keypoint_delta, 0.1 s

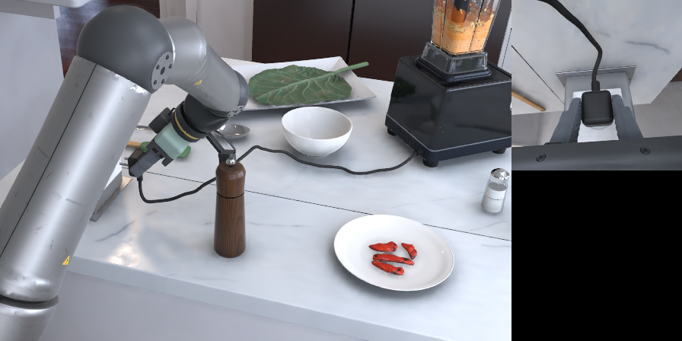R -181 614 995, -66 73 19, -29 0 -96, 35. Camera 1618, 2 53 85, 100 -3 0

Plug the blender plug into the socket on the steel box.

R484509505496498492501498510
